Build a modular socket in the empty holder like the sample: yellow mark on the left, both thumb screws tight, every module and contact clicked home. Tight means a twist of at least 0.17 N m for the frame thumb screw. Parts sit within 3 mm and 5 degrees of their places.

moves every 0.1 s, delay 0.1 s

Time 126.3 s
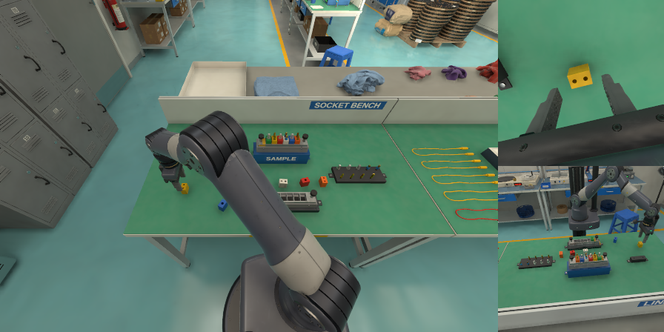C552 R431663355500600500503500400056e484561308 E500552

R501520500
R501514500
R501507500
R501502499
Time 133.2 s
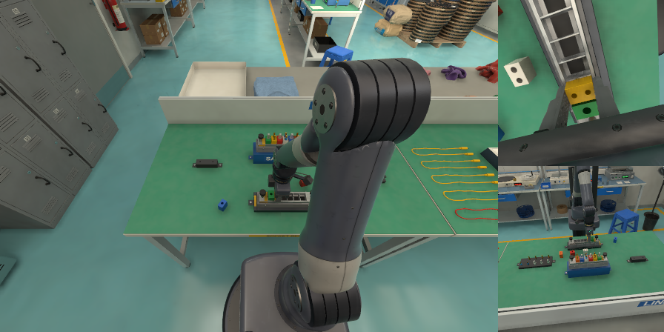C552 R527664341500600501500501400033e533534298 E500552

R500500499
R500497499
hold
hold
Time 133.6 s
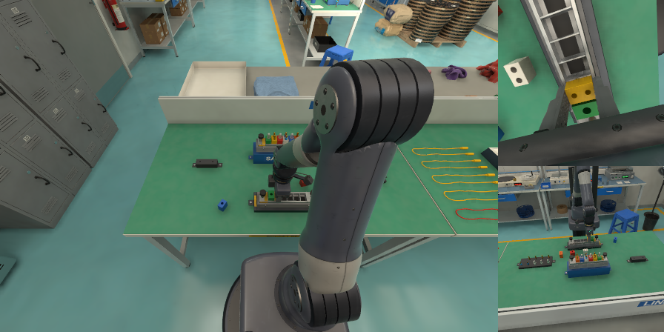C552 R527664341500600500500500400033e533534297 E500552

R500497500500500500500
hold
hold
R500499500
R500501499500500500513
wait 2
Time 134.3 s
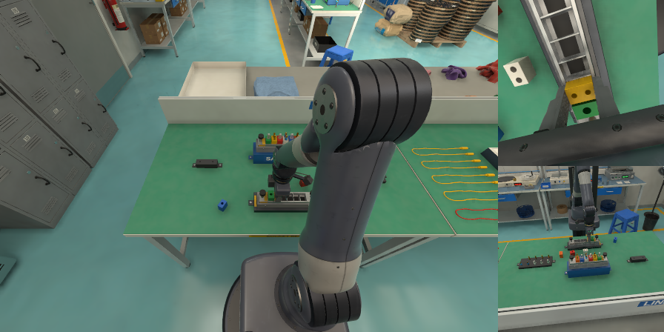C552 R527664341500600501500501400037e533534297 E500552

hold
R501498500500500500510
R502488501
R504478502500502500500
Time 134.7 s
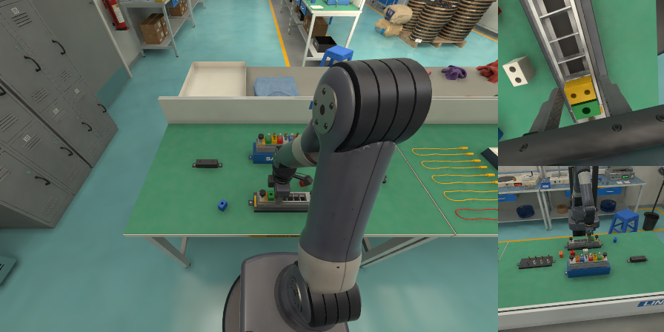C552 R527664341500600500500500400055e533534297 E500552

R511472507500511500500
R519474513500522500500
R528484519500533500500
R534496522499540500500
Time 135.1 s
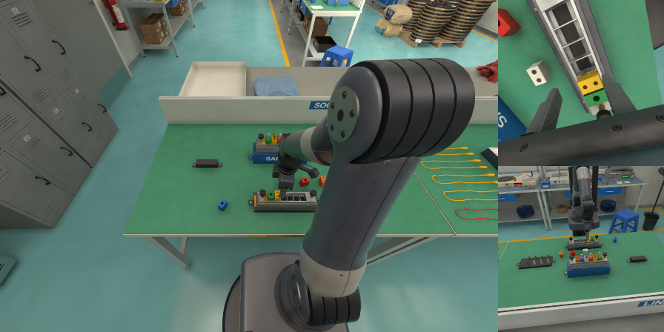C552 R532653344500600501484501401056e536531290 E500552

R536505524499543500500
R536510525500543499500
R535513523500542499500
R532513521501539499500
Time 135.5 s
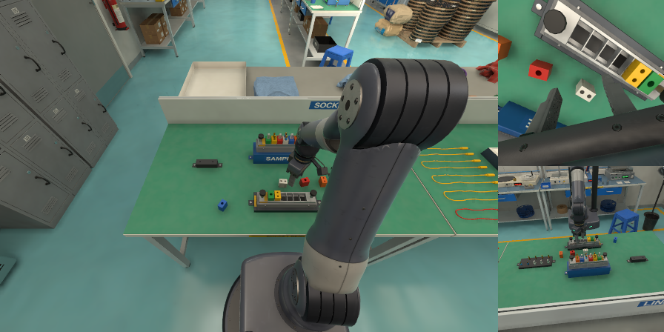C552 R547654355500600500429499430056e542534298 E500552

R527512518501534499500
R521511514500528499500
R513510508500518500500
R507508504501509500500
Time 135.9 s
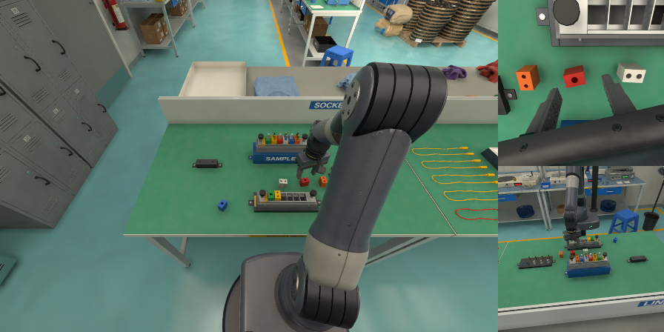C552 R559659363500600500403500475056e547540307 E500552

R503504501
hold
R500500499500500500500
hold
hold
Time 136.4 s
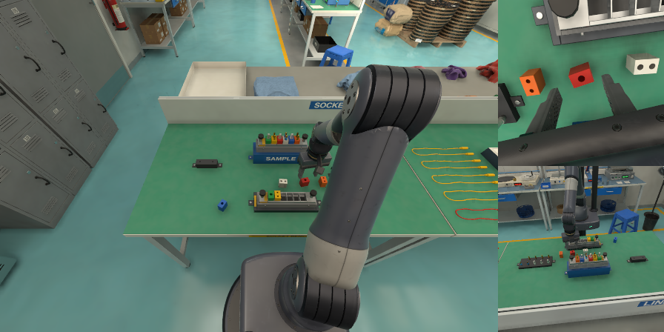C552 R560662364500600500401500483056e549541309 E500552

hold
R500509499500497500500
R500519500500494500500
R500524500500495500500
R500521500
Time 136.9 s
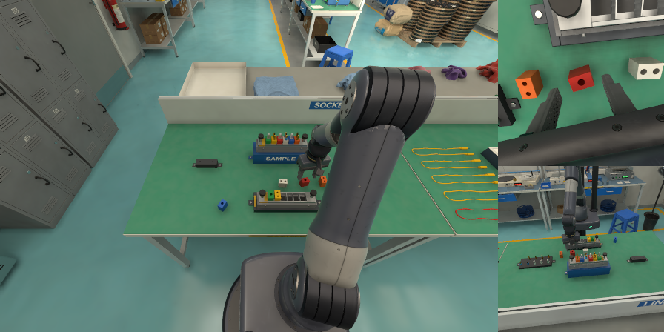C552 R560666364500600500402500479056e549543312 E500552

R500514499500499500500
R500508499500499500460
R500503499500500500460
R500501499500500500460
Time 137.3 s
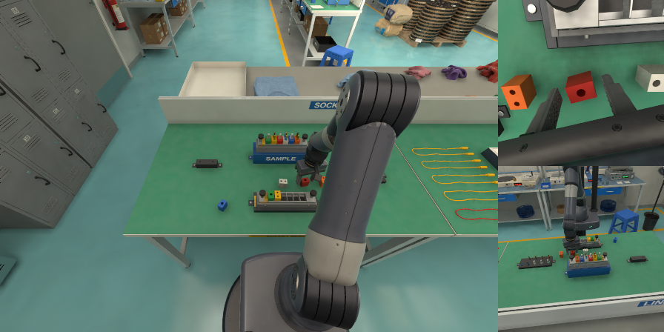C552 R560673364500600500403500476056e550546316 E500552

R500500499500500500460
R500499499500500500462
hold
R500498499
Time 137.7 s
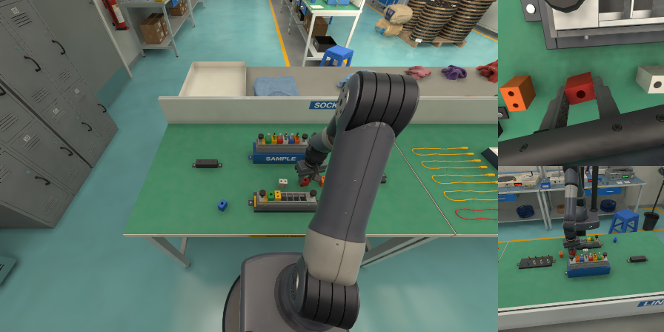C552 R560673364500600500403500476033e550547316 E500552

R499489499
R497479497500497500500
R491474491500485501500
R484474485499472503500
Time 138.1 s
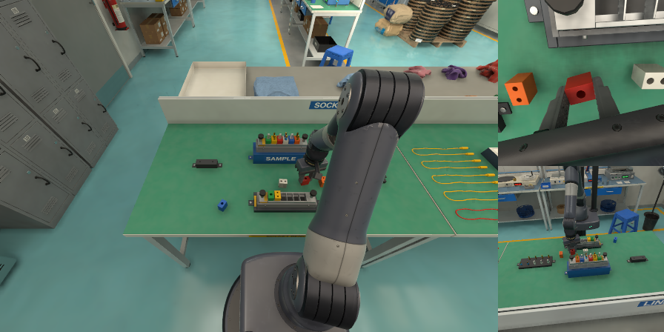C552 R560669364500600500403500475033e549544313 E500552

R479477481499465504500
R475480478499462504500
R474482477499461504500
R474482477499461505500
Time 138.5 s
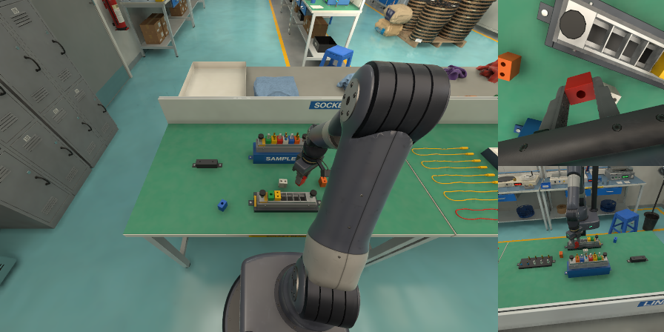C552 R551659356496600498427496432033e545537303 E500552

R474484477500462505500
R475486478501464505500
R477491480501469505500
R482497484500475504500
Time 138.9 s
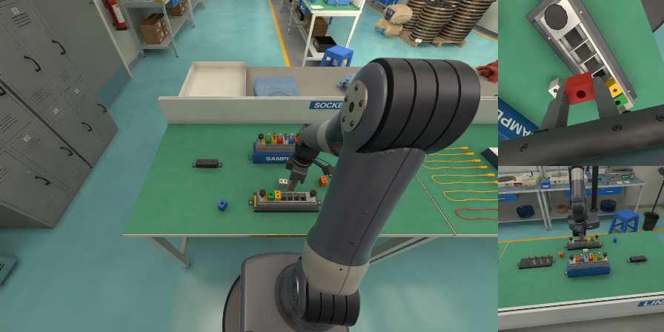C552 R540652346492600495476493403033e540532293 E500552

R488504489500484503500
R494508494
hold
R500501499500500500500
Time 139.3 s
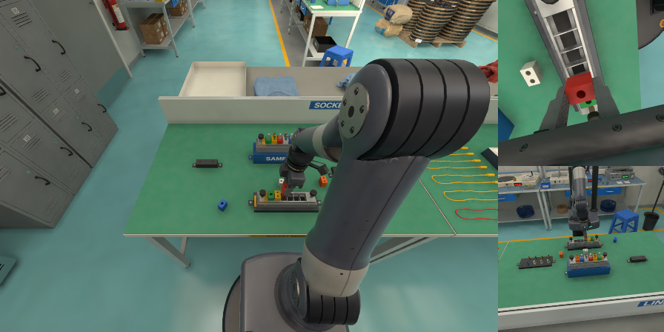C552 R534653341489599493501493400033e539531291 E500552

hold
hold
R501507499
R501513499
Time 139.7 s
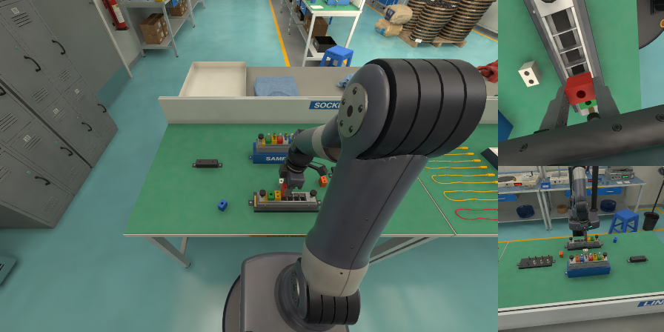C552 R534654341490599493501493400033e539531291 E500552

R501513499500499500500
R501510499
R500507500
R500505500
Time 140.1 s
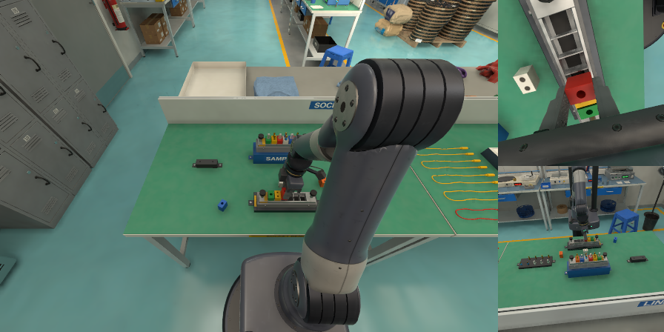C552 R534659341490599492502492400033e539533295 E500552

hold
R501500500
R501500501
R502500501501500498500
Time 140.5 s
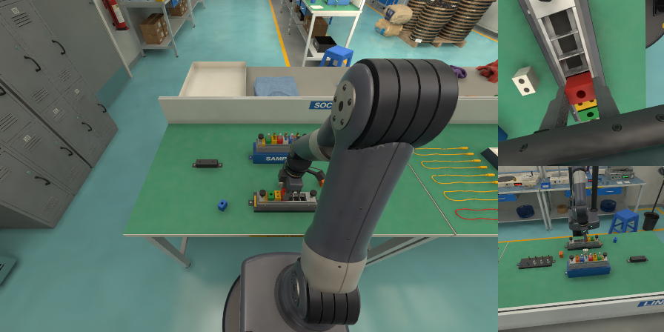C552 R534660341490599492502493400033e539534297 E500552

R501501500503500496500
R500501499505500494500
R500502499505500494500
R499503499504500495500
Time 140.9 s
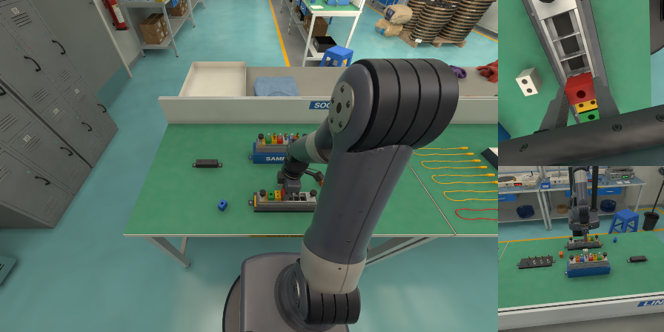C552 R534661341496600498501498400033e538533295 E500552

R499505499502500497500
R499508499
R499512499
R499513499
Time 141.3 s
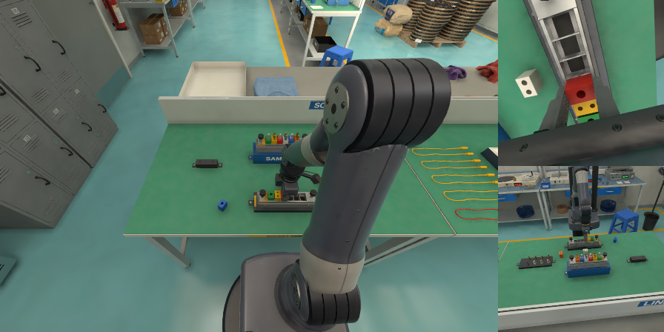C552 R534663341501600500501500400033e536533296 E500552

R499512499
R499512499
hold
hold
R499506498
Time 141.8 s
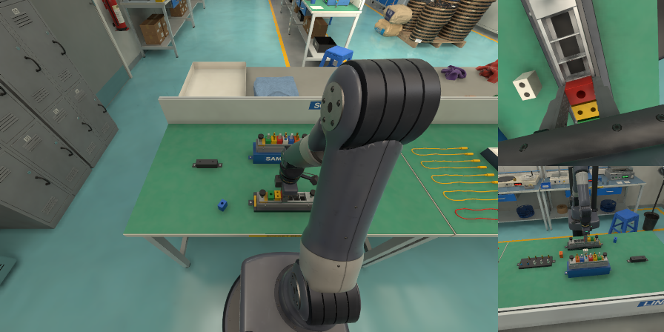C552 R534664341501600500501500400033e536534298 E500552

R499501498
R499498499
R499496499
hold
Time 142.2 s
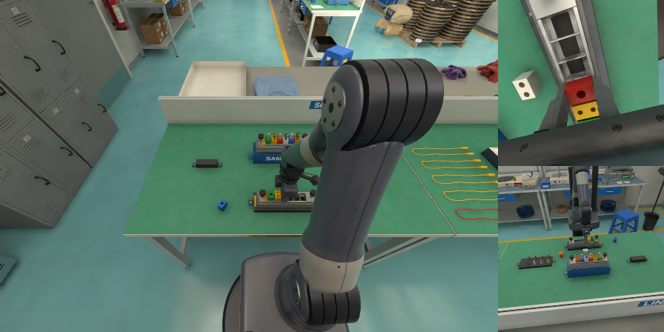C552 R534664341501600500501500400033e536534297 E500552

hold
R500496499
hold
hold
hold
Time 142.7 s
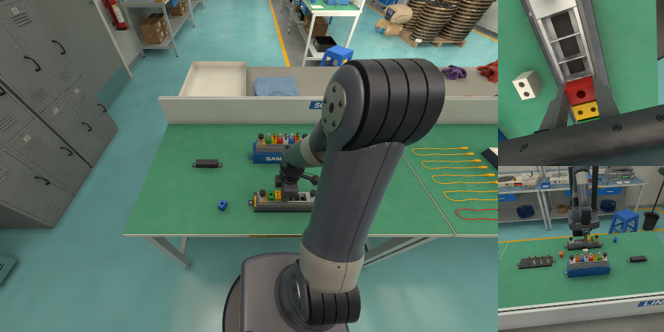C552 R534664341500600500501500400033e536534297 E500552

R500498499
R500500499500500500513
hold
hold
R500500500
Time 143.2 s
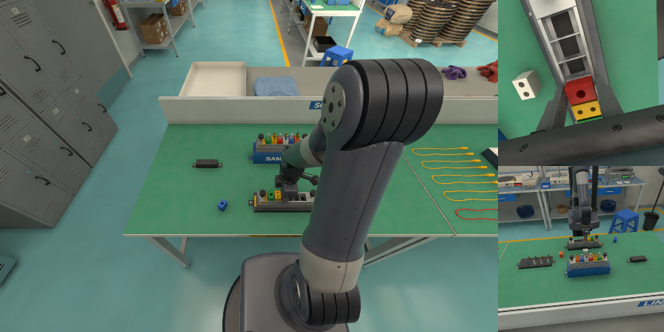C552 R534664341500600500501500400043e536534297 E500552

R500498500500500500510
R500488500
R501478502500498501500
R501474505500489501500
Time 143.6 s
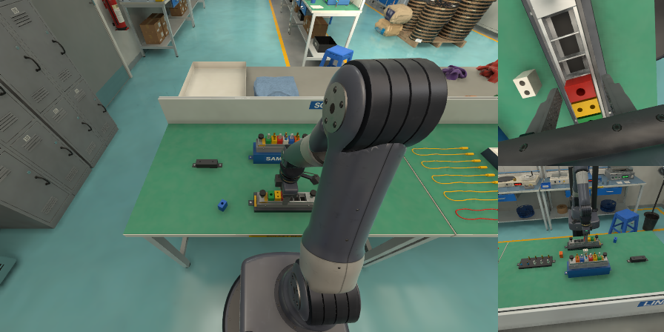C552 R534662341500600500501500400056e536533295 E500552

R502475510500478500500
R503483516500467500500
R504493521500459500500
R504503523500457500500
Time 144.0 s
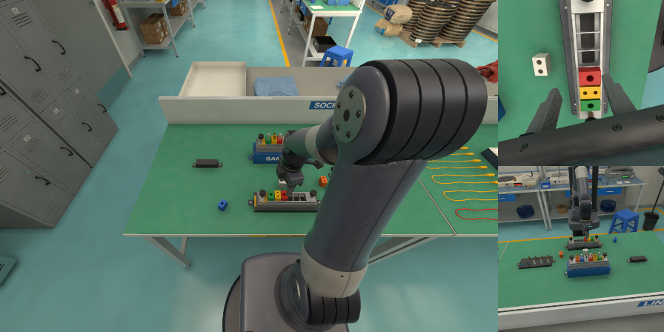C552 R534652345500600500532500405056e537531290 E500552

R503510522500457500500
R503513522500456500500
R503513521500456500500
R503513518500461500500
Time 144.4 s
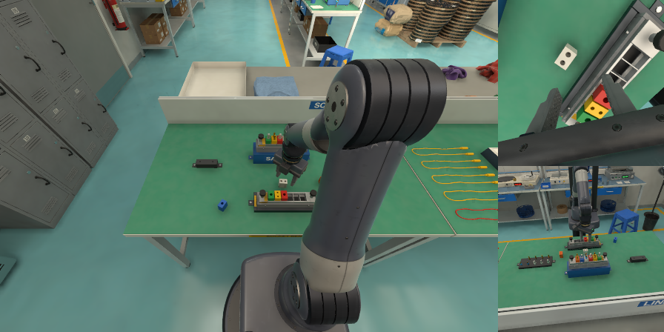C552 R535655355500600500583500444056e537535299 E500552

R503512514501467500500
R502510508501477500500
R501509504500487500500
R500505501500495500500
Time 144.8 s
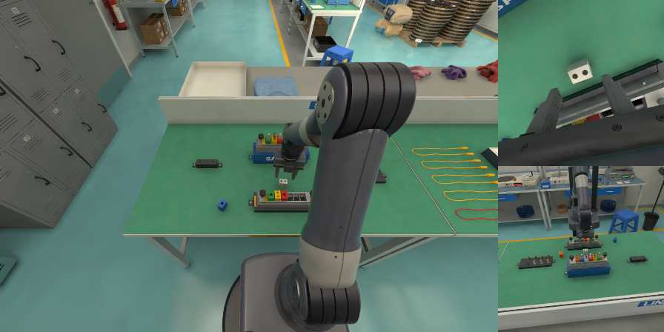C552 R536661361500600500599500489056e537539306 E500552

hold
hold
hold
R501509500
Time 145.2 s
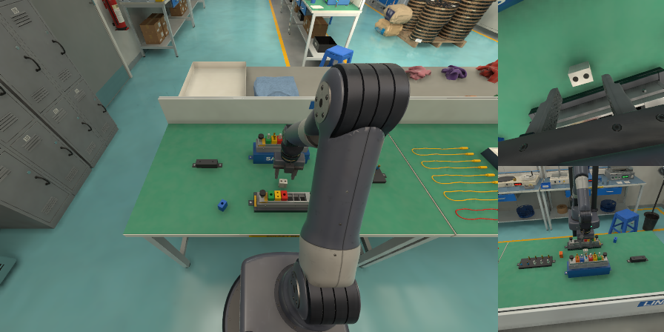C552 R536662362500600500600500494056e537540308 E500552

R501519500500499501500
R501523500
R500520499
R500514499
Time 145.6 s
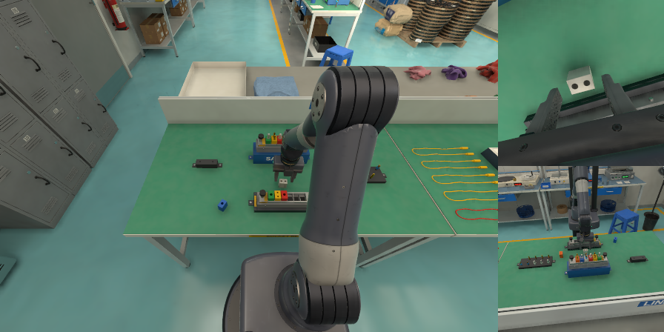C552 R536669362499600500600501495056e538543312 E500552

R500508499500500500460
R501503499500500500460
R501501499500500500460
R501500499500500500460
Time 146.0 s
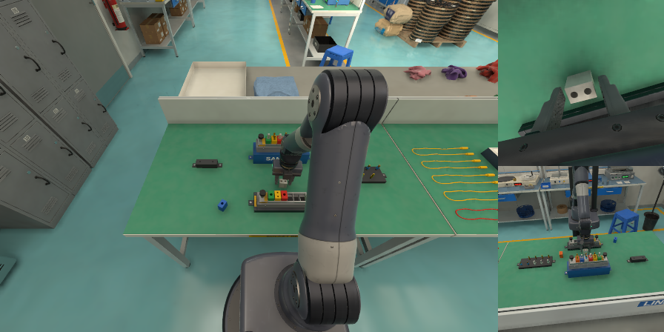C552 R536673362499600500600501495043e537545315 E500552

R500499500501500500466
hold
R500498499500500500500
R501488499
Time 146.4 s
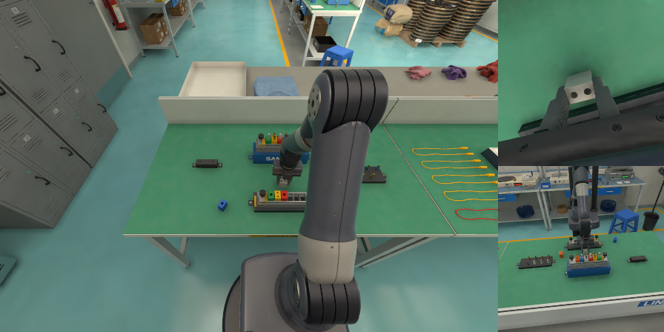C552 R536673362499600500600501495033e537545315 E500552

R501477499
R501467497500504500500
R501464495499510500500
R501470492498521501500
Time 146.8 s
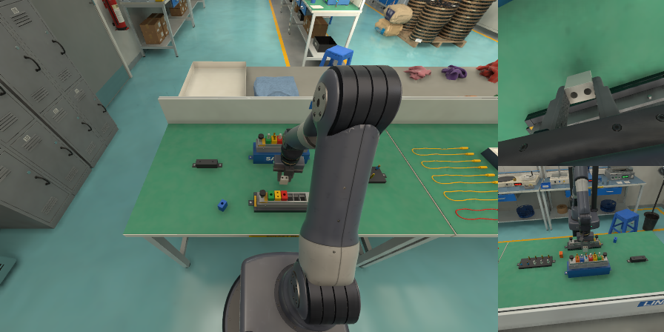C552 R537664362499600500600501492033e538540309 E500552

R502477490498532502500
R503482487497538502500
R503485483497539502500
R503491480496538501500
